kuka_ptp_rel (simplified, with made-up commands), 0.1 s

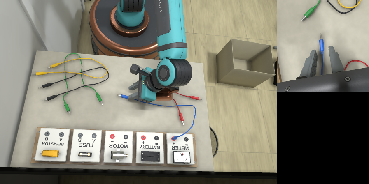R joints -30 12 100 -29 76 -69, 693 245 53, 15 -46 -88, -95 -31 0, 26. Camera 983 293 789, -38 -3 -92, -37 92 12

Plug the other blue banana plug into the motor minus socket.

PTP_REL {A1 0.26, A2 0.14, A3 0.53, A4 -0.02, A5 -0.57, A6 0.43}
